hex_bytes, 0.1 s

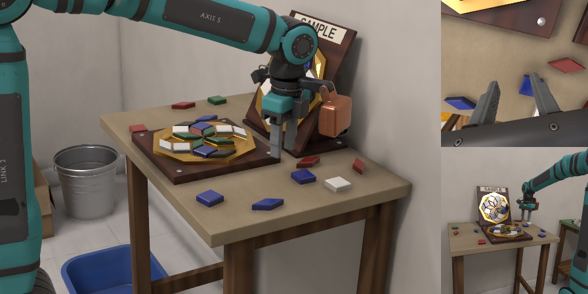R 135 509 1176, -1 100 1, 61 0 80, 43. Camera 579, 1 40 92, 100 -1 0

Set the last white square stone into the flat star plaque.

70988B8178007FF8FE9BB
